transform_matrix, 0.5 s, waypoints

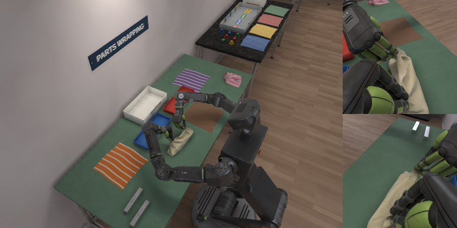R 439 -81 99, -45 0 -89, 0 100 0, 0, tips 14 37 124, 21 49 125, 5 46 125, -13 47 122, -28 49 109. L 455 50 104, -46 0 -89, 0 100 0, 0, tips 14 -38 125, 20 -50 126, 4 -49 127, -13 -47 122, -28 -49 109. Base. Camera -80 890 1407, 37 -58 -73, -85 -53 -1
right matrix: -0.895 -0.002 -0.447 0.439 -0.003 1.000 0.002 -0.081 0.447 0.003 -0.895 0.099; gripper: 0.000; thumb: 0.014 0.037 0.124; index: 0.021 0.049 0.125; middle: 0.005 0.046 0.125; ring: -0.013 0.047 0.122; little: -0.028 0.049 0.109
left matrix: -0.890 0.002 -0.456 0.455 0.003 1.000 -0.001 0.050 0.456 -0.002 -0.890 0.104; gripper: 0.000; thumb: 0.014 -0.038 0.125; index: 0.020 -0.050 0.126; middle: 0.004 -0.049 0.127; ring: -0.013 -0.047 0.122; little: -0.028 -0.049 0.109
base: 0.000 0.000 0.000

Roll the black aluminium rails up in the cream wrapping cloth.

right matrix: -0.797 -0.002 -0.604 0.458 0.000 1.000 -0.003 -0.081 0.604 -0.002 -0.797 0.071; thumb: 0.017 0.056 0.117; index: 0.020 0.037 0.120; middle: 0.004 0.043 0.123
left matrix: -0.793 0.003 -0.609 0.477 0.001 1.000 0.004 0.051 0.609 0.002 -0.793 0.073; thumb: 0.017 -0.061 0.117; index: 0.019 -0.038 0.121; middle: 0.004 -0.043 0.123; little: -0.028 -0.050 0.109
